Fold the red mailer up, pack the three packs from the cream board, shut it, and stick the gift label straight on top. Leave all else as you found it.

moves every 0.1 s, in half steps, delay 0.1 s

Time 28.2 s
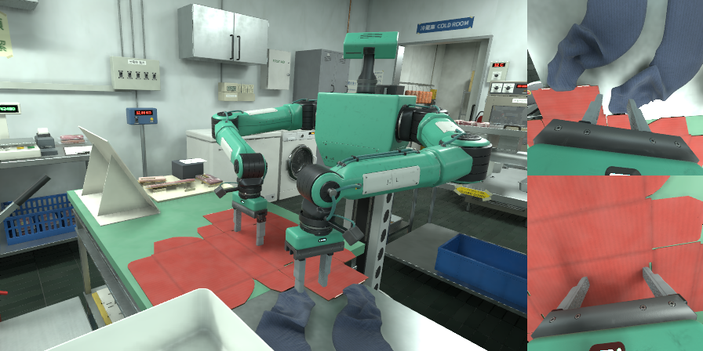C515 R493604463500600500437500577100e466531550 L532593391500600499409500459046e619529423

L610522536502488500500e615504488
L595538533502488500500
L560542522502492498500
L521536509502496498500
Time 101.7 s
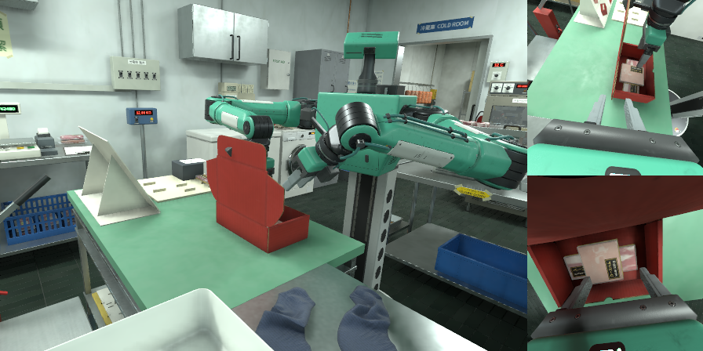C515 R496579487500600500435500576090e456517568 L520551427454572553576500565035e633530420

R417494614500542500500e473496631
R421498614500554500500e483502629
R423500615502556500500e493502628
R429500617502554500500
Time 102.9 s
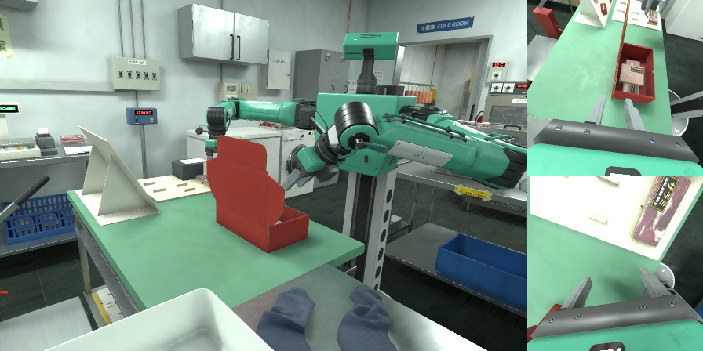C515 R455578562500600500538500592090e464520652 L519551428455572553576500565035e633531420

R451502628500554500500
R451502626500554500500
R455500617502552500500
R472498576502532500500e539508537 Le494500501
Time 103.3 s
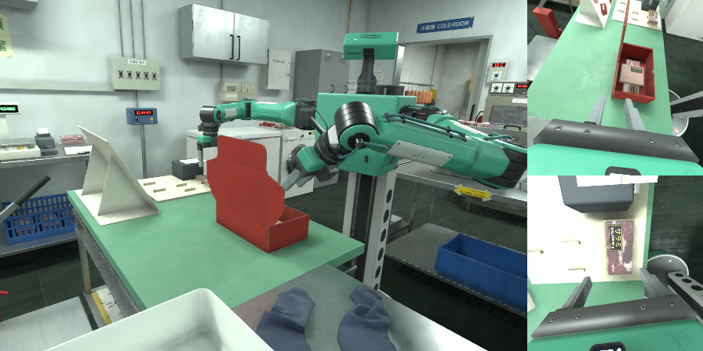C515 R444579589500600500571500570090e480522673 L519551428455572553576500565035e633531420

R492498529500512502500
hold
hold
hold
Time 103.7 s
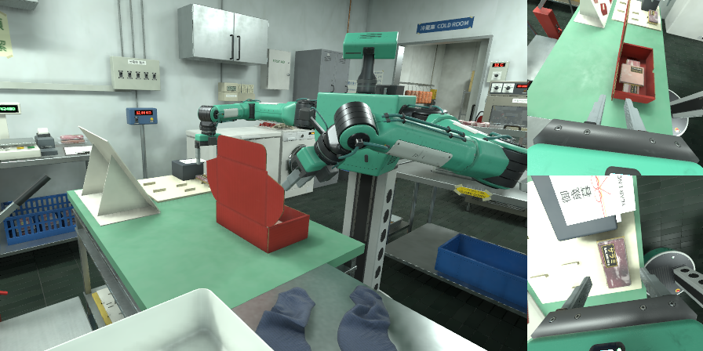C515 R442579595500600500578500563090e486523678 L519551428455572553576500565035e633531420

hold
hold
R504496497
hold
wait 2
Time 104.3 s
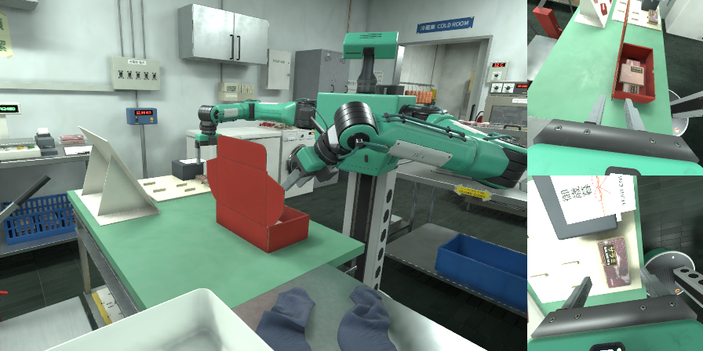C515 R442579595500600500578500563090e485523678 L519551428455572553576500565035e633531420

R506520497
R508542497
R507554495
R508554497
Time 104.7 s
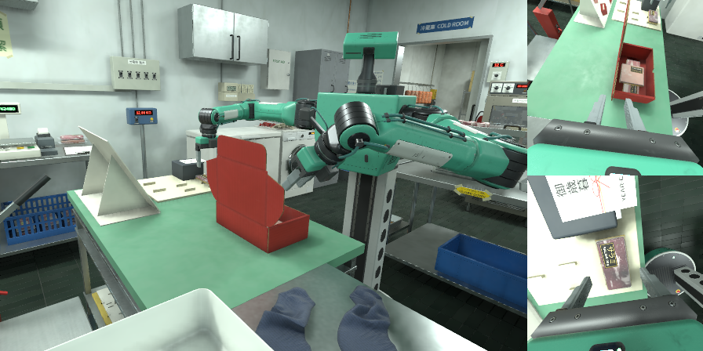C515 R442583595500600500578500563090e485523678 L519551428455572553576500565035e633531420

R508552497500500500500
R506550499
R502538500
R502522500
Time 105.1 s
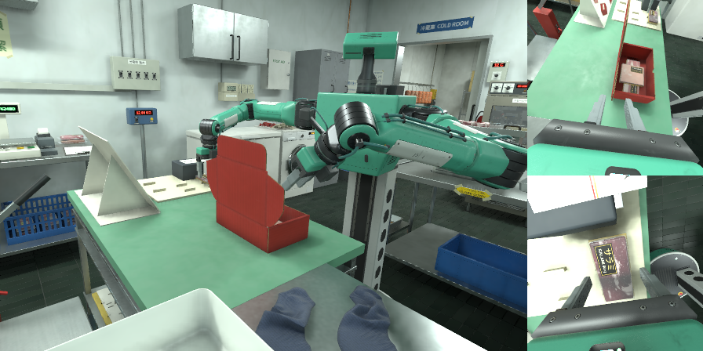C515 R443595594500600500578500563090e483522677 L519551428455572553576500565035e633531420

R502508500
hold
hold
R504498499500500500473
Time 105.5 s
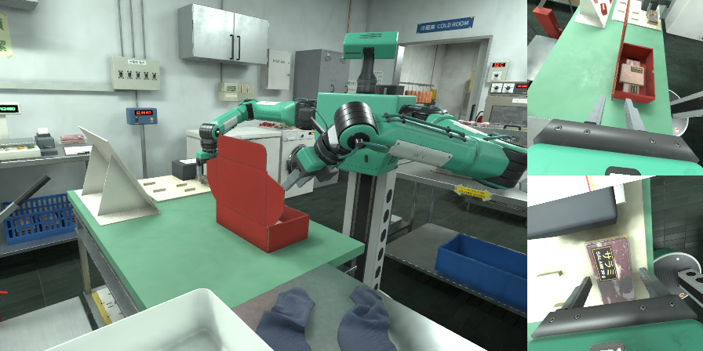C515 R443598594500600500578500563090e483522676 L519551428455572553576500565035e633531420

hold
hold
hold
hold
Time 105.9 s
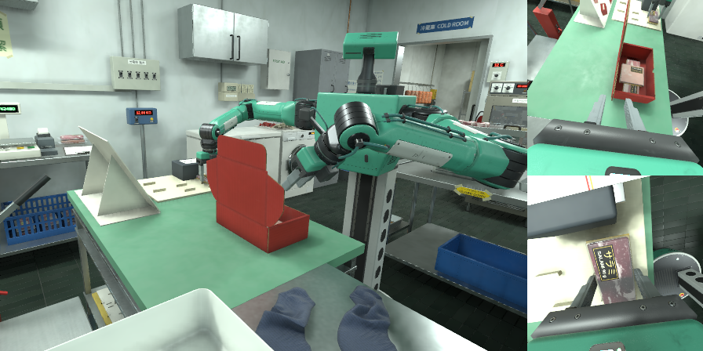C515 R443598594500600500578500563070e483522676 L519551428455572553576500565035e633531420

R502496500500500500492
hold
R502486500
R502470502
R502446502
R504434499
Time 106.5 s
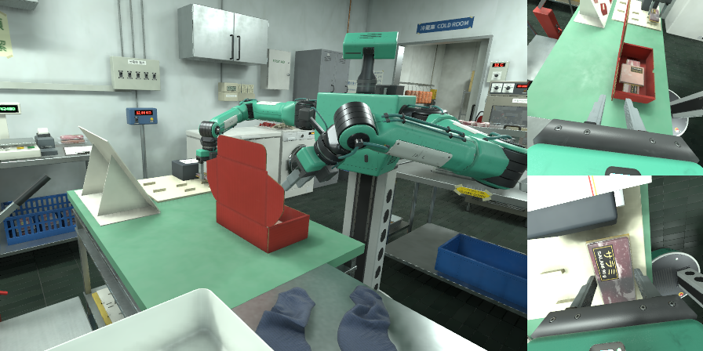C515 R443594594500600500578500563070e483522676 L519551428455572553576500565035e633531420

R504452499
hold
R502496502
hold
R503490494500500500490
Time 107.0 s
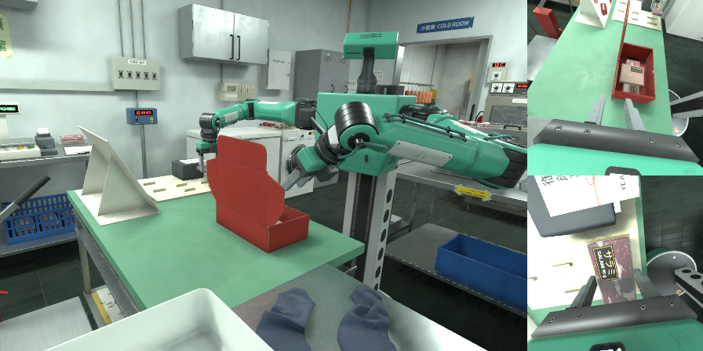C515 R443587594500600500578500563070e484522677 L519551428455572553576500565035e633531420

R511464464
R520438427
R528446397500498502500
R536472382
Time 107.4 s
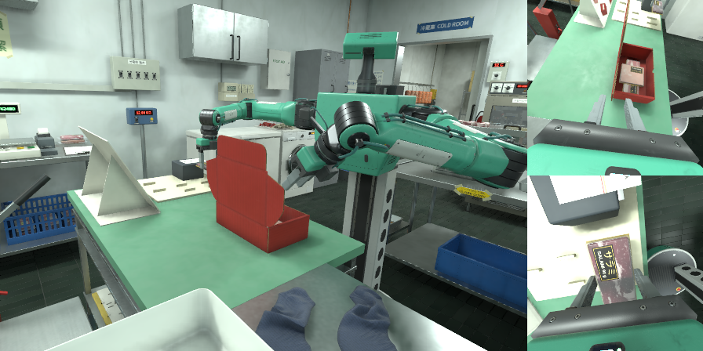C515 R445581587500600500578500563069e480521673 L519551428455572552576500565035e633531420

R540492378e424490401
R540496378e427486391 Le500496500
R540496378e434486386
R540496376498498500500e441488379
